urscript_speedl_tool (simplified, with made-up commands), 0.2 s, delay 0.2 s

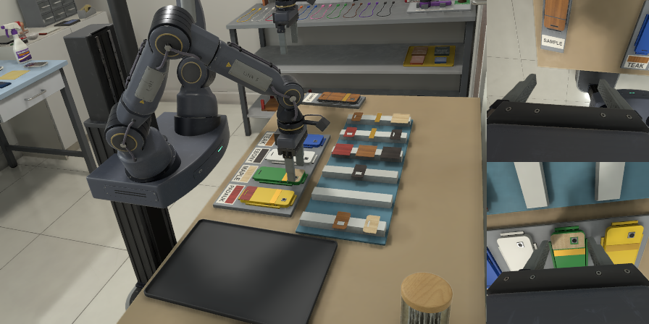R 48 672 1093, 0 100 0, -39 0 -92, 67. L 90 484 1591, 0 100 0, -38 0 -92, 110. Base. Camera 712, -7 50 86, 99 14 0

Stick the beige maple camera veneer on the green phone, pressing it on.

right: speedl(in_tool([0.000, 0.000, 0.000, 0.00, 0.00, 0.00]), a=5)
right: rq_move(164)
left: speedl(in_tool([0.000, 0.000, 0.000, 0.00, 0.00, 0.00]), a=5)
left: rq_move(0)
set_base([0.000, 0.000, 0.00])
